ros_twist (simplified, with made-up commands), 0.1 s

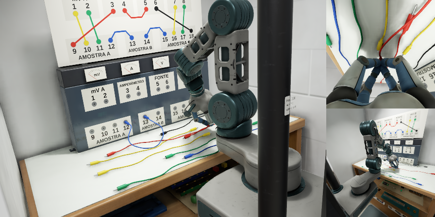R 474 -152 55, 13 -44 -89, 85 -42 33, 1, tips 0 -12 157, 13 0 157, 0 8 155, -9 0 155. Base. Camera -341 549 441, 83 -49 -28, -53 -84 -10

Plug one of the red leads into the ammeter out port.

twist: {linear: {x: -0.030, y: 0.030, z: -0.009}, angular: {x: -0.04, y: -0.04, z: 0.12}}
gripper: {position: 0.000}
thumb: {thumb_x: 0.000, thumb_y: 0.000, thumb_z: 0.000}
index: {index_x: 0.000, index_y: 0.000, index_z: 0.000}
middle: {middle_x: 0.000, middle_y: 0.000, middle_z: 0.000}
ring: {ring_x: 0.000, ring_y: 0.000, ring_z: 0.000}
cmd_vel: {linear: {x: 0.000, y: 0.000}, angular: {z: 0.00}}
